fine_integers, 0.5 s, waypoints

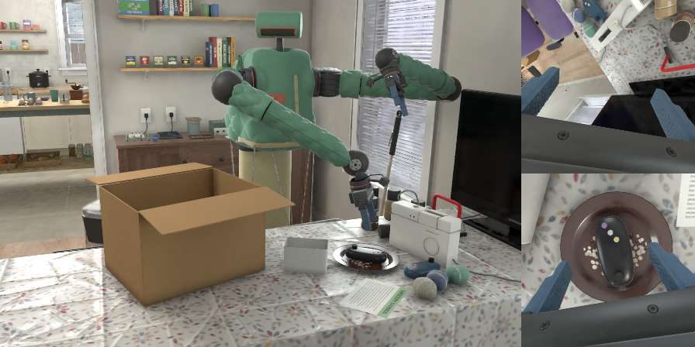R 901 24 139, 19 22 -96, 77 -64 1, 91. L 702 245 493, 57 -1 -82, -59 69 -42, 110. Camera 2283 -823 709, -92 30 -25, 31 95 0
90087,2405,13918,-27071,-12773,-4133,9142,70188,24470,49267,-10049,23605,-3227,11000

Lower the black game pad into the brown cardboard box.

89671,1533,2368,-28471,-13278,54,9142,70130,24527,49260,-10039,23606,-3223,11000
